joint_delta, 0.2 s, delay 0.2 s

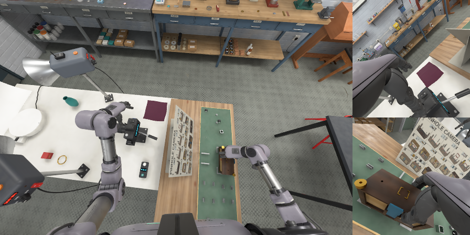R joints -25 38 108 68 -72 -77, 242 -349 100, -5 -6 -100, 15 99 -7, 60, tips 14 9 124, 24 85 125, 5 84 125, -12 42 56, -28 39 51. L joints 8 10 122 21 -94 -10, 480 270 319, 0 0 -100, -94 34 0, 96, tips 15 12 123, 26 -105 124, 5 -106 125, -16 -106 122, -40 -102 103. Torso joints 732. Base. Head -3 69. Camera 216 -3 939, 36 -2 -93, -5 -100 0

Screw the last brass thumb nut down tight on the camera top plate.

R551499435568436489486t503528497i499483498m500482496r500500501l500500500 L500500500500500500500 B500500500
